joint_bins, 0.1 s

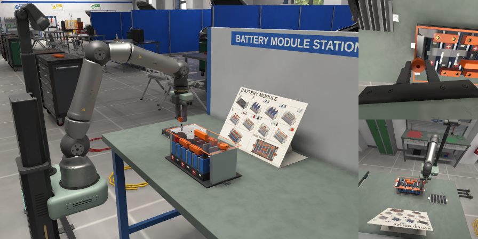R joints 6 13 -2 97 1 70 -18, 510 -70 183, 0 0 -100, 16 -99 0, 30. Torso joints 446. Base. Camera -237 -1271 634, 50 81 -31, 85 -53 -2

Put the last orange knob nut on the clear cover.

128 128 128 128 128 128 128 0 128 128 128 128
